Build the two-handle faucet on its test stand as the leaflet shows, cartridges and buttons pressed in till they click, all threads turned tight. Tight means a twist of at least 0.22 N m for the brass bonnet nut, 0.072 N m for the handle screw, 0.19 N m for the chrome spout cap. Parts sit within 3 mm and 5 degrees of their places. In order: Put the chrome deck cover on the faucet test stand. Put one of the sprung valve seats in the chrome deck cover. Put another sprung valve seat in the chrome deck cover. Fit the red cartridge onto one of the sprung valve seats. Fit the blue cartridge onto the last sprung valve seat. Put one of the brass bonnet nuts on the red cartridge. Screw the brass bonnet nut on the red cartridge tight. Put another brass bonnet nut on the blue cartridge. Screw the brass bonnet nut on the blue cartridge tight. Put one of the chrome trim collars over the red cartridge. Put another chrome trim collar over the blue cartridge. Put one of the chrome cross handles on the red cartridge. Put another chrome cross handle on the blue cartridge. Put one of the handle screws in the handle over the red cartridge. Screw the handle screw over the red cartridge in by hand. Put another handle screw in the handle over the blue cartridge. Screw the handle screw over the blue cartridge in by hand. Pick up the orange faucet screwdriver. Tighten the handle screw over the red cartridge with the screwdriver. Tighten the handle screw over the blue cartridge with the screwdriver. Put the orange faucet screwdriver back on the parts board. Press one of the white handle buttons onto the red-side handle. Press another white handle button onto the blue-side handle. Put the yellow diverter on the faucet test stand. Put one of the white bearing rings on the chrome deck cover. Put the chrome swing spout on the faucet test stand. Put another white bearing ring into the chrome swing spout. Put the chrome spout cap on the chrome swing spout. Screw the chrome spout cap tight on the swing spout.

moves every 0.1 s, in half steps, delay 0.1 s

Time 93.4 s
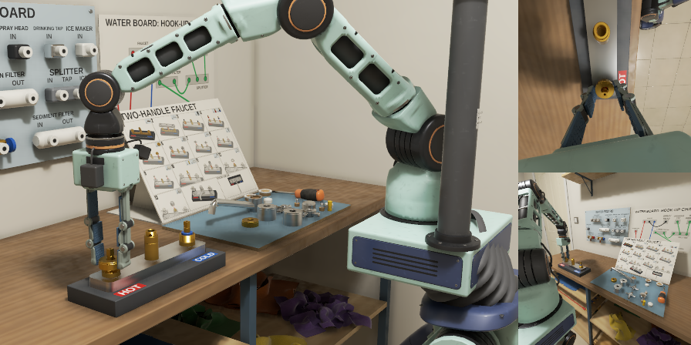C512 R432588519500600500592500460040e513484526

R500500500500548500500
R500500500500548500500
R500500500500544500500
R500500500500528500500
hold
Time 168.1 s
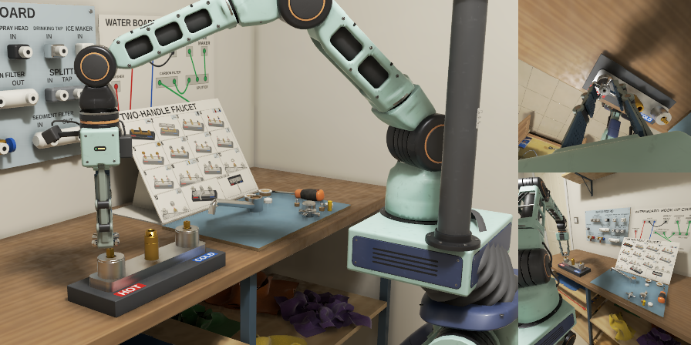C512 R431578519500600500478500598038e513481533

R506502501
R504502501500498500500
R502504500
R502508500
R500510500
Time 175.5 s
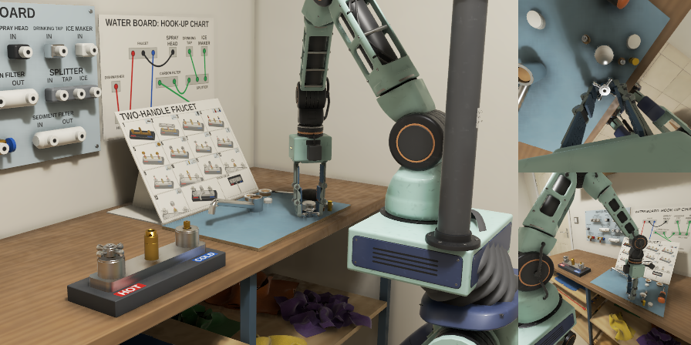C512 R527602647500600500598500518039e532469586

R500500500500500500490
R500500500500500500490
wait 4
R498476498
R492452490
R473446467
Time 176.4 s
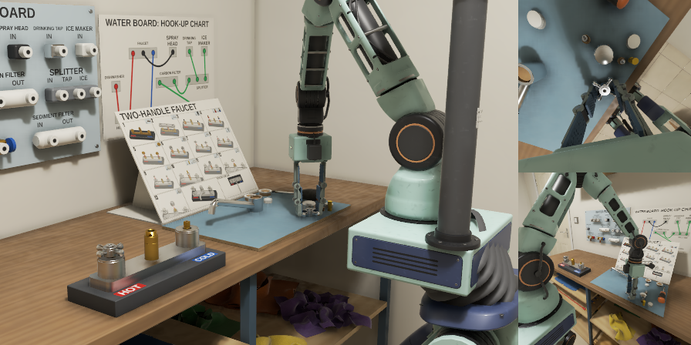C512 R527600646500600500598500518038e533468584

R453456443e515476438
R440468426e513478435
R435478419e514482446
R435482421e515486452
R435482421500498502500e516488456
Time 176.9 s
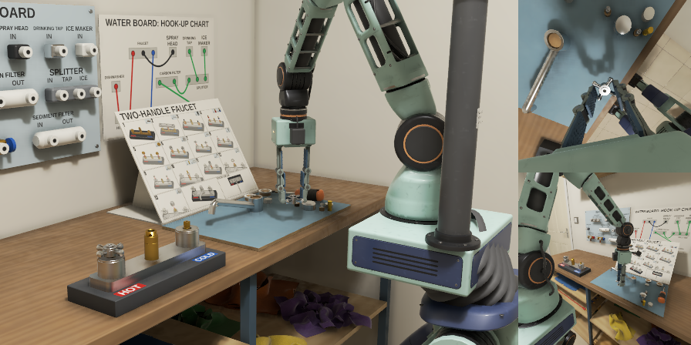C512 R514589631501600500598499518038e538462569

R435482419e517488460
R435482418
R433480419
R435480419
R435482421
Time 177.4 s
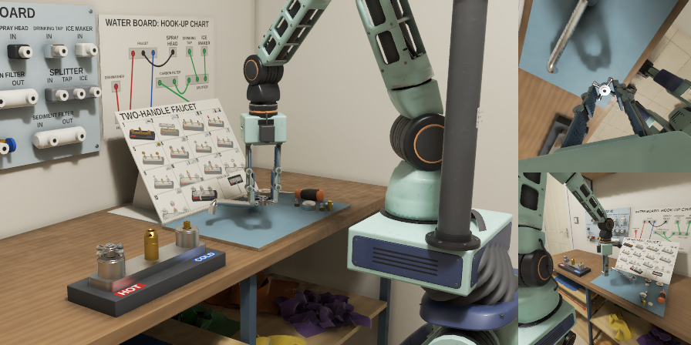C512 R496584609500600501598500519038e542459558

R433482419
R435482419
R435480421
R435482419
R435484419
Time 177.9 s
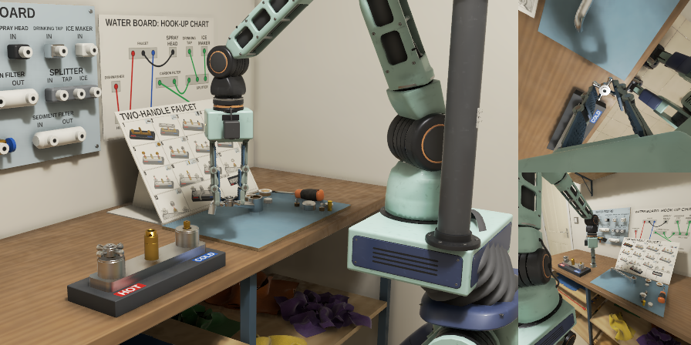C512 R478579587500600501598500519038e541460551

R435482421
R436484424e476516465
R452502441
R468518462
R485516481
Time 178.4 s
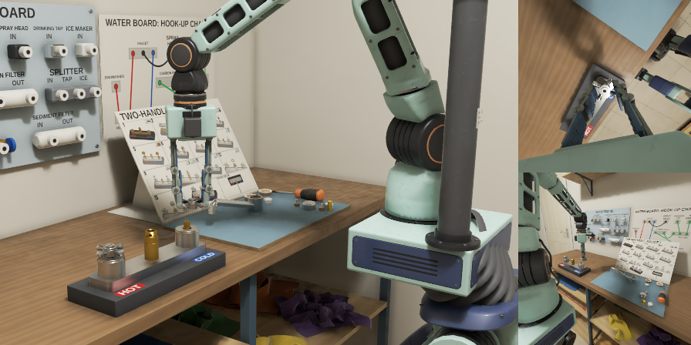C512 R462576567500600500598500519038e534464542

R497506495
hold
hold
hold
R501500496
R502500490
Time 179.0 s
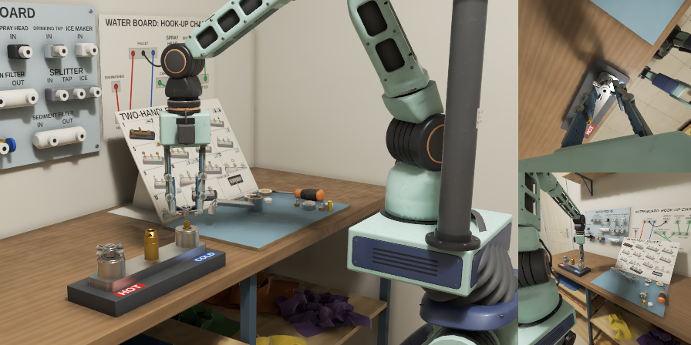C512 R460578564500600500598500519038e532465541

R502500488500502500500
R502500490
R501500492
R501500492
R501502494
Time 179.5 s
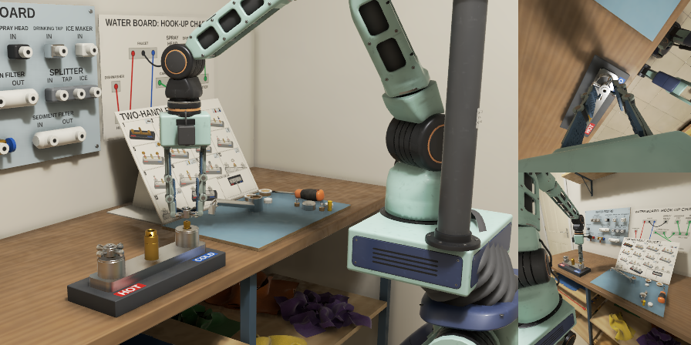C512 R460578562500600500598500518038e533464541

R501502496500502500500
R500504498
R500508500
R500512500
R502512500
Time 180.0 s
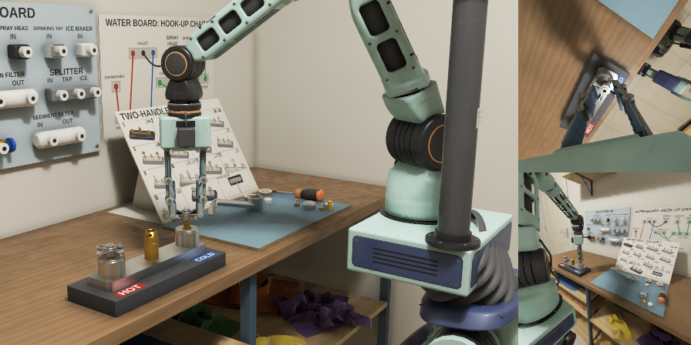C512 R460579561500600500599500517038e533465540

R502510500
R500510500
R498510500
R500508500
R500508500
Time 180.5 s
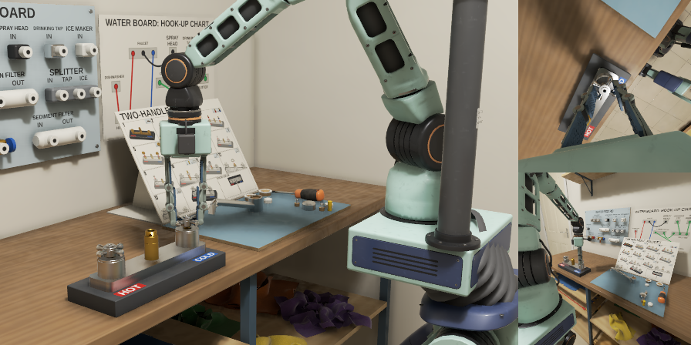C512 R460583561500600500599500517038e531466540

R500510500
R500500500
hold
hold
hold
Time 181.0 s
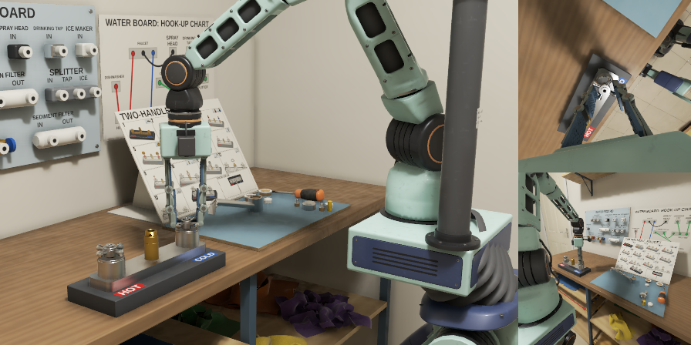C512 R460583561500600500599500517038e531466540

hold
hold
R500500500500500500511
hold
hold
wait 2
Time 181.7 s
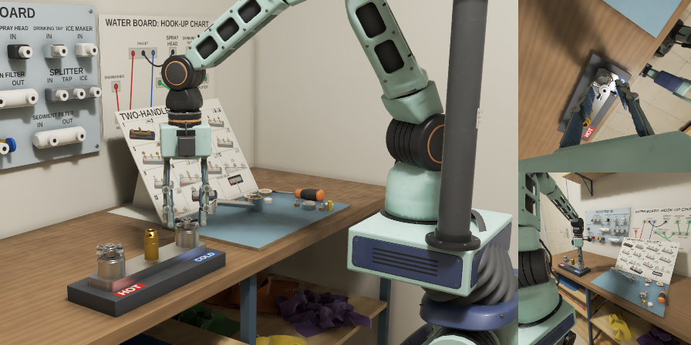C512 R460583561500600500599500517049e531466540

hold
R500476500500500500472
R501454504500498500500
R516452527500492500500
R529468554500484498500
R541486576500478498500
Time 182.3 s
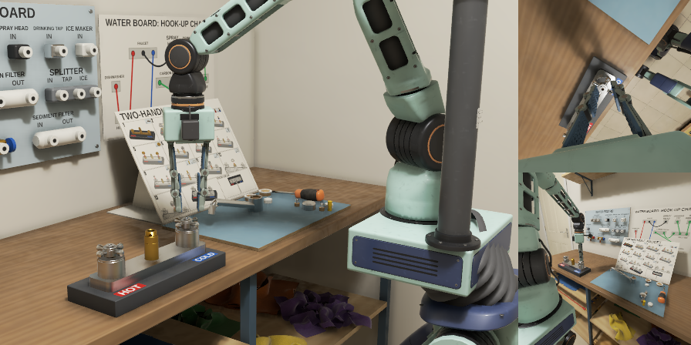C512 R463575565500600500598500521023e535463542

R548502586500476500500
R549510590498474500500
R549512592500474498500
R549512590500474498500
R549512590500474500500
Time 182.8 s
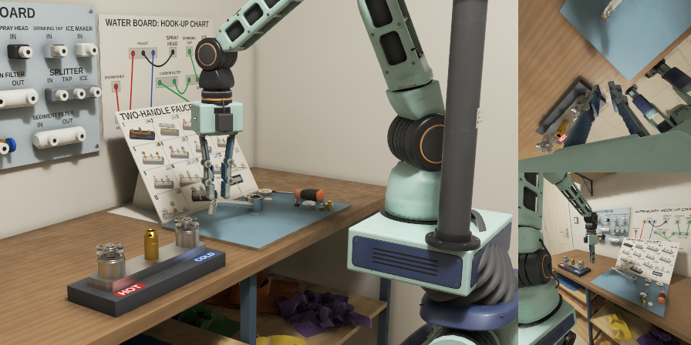C512 R476576589500600499590500544021e540460552

R549510592500472500500
R549510590502472498500
R551512590502474498500e489504527
R549512590500474500500e487508528
R547512590500474500500
